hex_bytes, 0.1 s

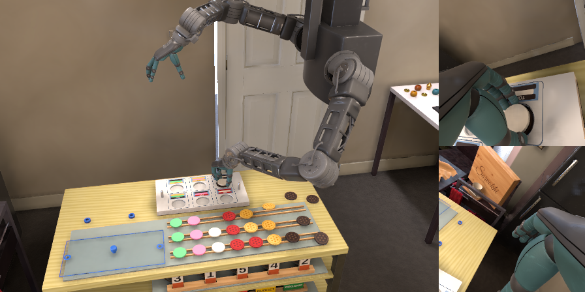R -198 607 1420, 0 100 0, -99 0 -16, 96, tips 15 -12 123, 21 106 124, 4 106 125, -13 107 122. L 8 1057 1384, -1 100 -1, 63 0 -78, 42, tips 15 -17 124, 24 -74 126, 6 -75 125, -10 -41 61. Base. Camera 1095, 0 54 84, 100 1 0

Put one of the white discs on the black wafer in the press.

8008008008008008000008008008008008008008008008008008008007FF8007CD80080080079D8008008008008008008007F1800800800800800800800
